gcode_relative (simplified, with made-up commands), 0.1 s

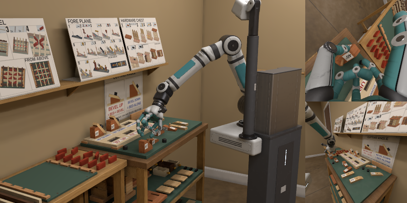R 262 575 924, -15 66 -74, 96 29 6, 43, tips 0 -39 146, 110 -35 131, 14 20 147, -14 20 147, 20 6 93. Base. Camera -1106 1687 1473, 74 -63 -22, -65 -76 0

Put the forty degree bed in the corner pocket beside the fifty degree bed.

G91 G1 X-0.2 Y1.4 Z-5.9 A0.0 B0.0 C0.0 S42.6
